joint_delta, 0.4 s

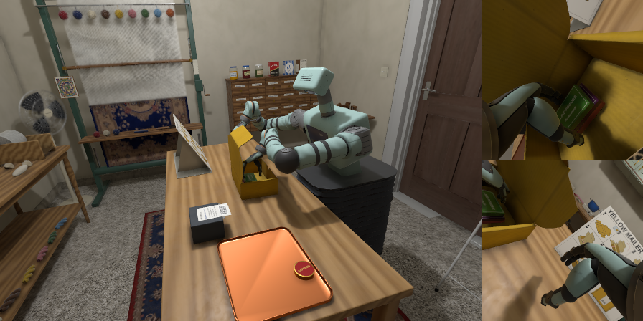R joints 45 68 5 132 109 -120 80, 485 -275 136, 0 1 -100, 98 21 1, 67, tips 12 0 104, 18 79 105, 4 80 105. L joints 101 29 -73 113 102 -142 145, 495 -10 52, 6 26 -96, -100 6 -4, 72, tips 12 1 104, 18 -86 105, 4 -81 105. Torso joints 110. Base. Camera 788 1000 576, -22 -90 -39, -96 26 -6

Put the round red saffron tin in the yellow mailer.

R501500499500500500501501t500500500i500500500m500500500 L586553503531577540480497t500500500i500506500m500500500 B500500500
